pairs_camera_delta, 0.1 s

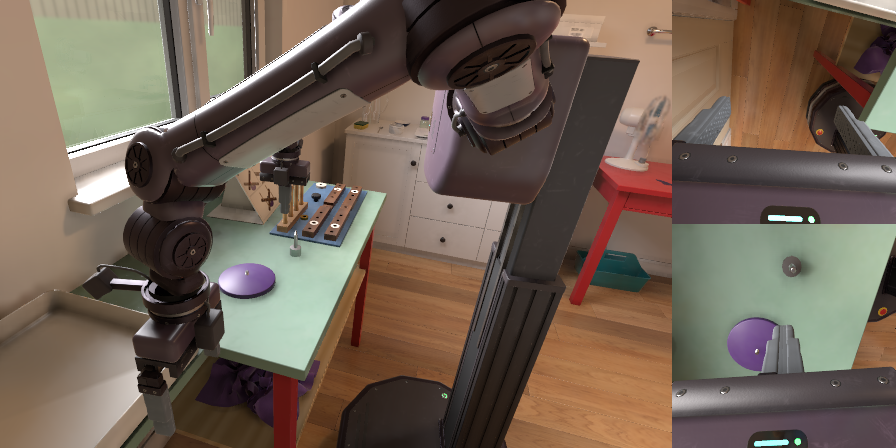R -126 -40 960, -7 89 45, 99 12 -9, 0. L -184 200 492, -6 89 45, 16 -44 88, 110. Base. Camera 568, 7 -89 -45

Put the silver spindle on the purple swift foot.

R: position x=+11 y=-4 z=+19 rotation rx=+0.1 ry=-2.8 rz=-1.4 grip=+24 | L: position x=+0 y=+0 z=+0 rotation rx=+0.0 ry=+0.0 rz=-0.1 | base forward=+0 left=+0 turn_left=+0.0
